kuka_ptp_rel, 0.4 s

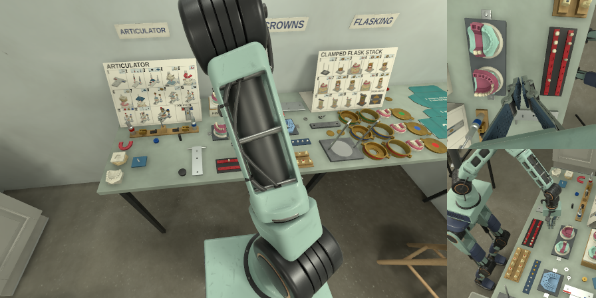R joints -28 38 -31 102 25 47 56, 524 38 90, 0 0 -100, -95 -32 0, 5. Torso joints 395. Base. Camera -5 127 674, 61 -7 -79, -11 -99 0

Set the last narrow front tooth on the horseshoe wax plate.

PTP_REL {A1 5.04, A2 8.73, A3 3.67, A4 -16.85, A5 -1.50, A6 6.96, A7 -6.51}
GRIP(6.3)
